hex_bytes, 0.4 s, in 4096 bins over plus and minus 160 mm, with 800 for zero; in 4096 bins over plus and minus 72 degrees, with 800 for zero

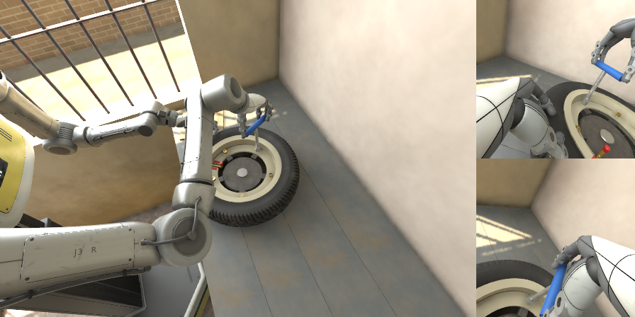R -20 559 551, 0 100 0, 66 0 75, 86, tips 10 -3 134, 24 89 136, 6 110 135, -11 95 131. L -186 661 590, 56 59 -59, -73 0 -69, 18, tips 16 -26 122, 18 -75 123, 7 -47 80, -11 -44 71. Base. Camera 768, -10 80 59, 99 12 0

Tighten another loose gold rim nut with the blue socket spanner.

8456C36448018028385377F48058038007F28008007FD80C8017F1800800800800800800800CB5800800800800800800800800800800800800800800800
